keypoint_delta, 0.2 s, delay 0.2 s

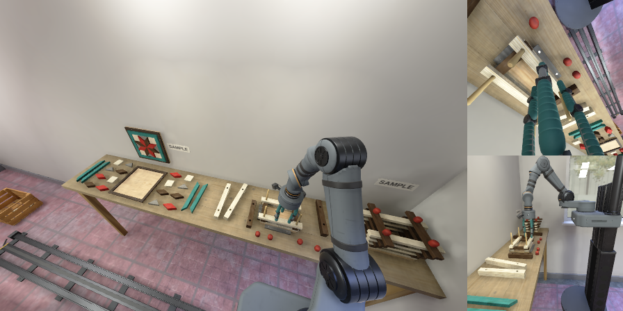R 253 753 419, 0 100 0, -19 0 -98, 58. Base. Camera 868, 0 64 77, 100 0 0

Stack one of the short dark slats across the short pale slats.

R448474520462500493539499507 B500500500
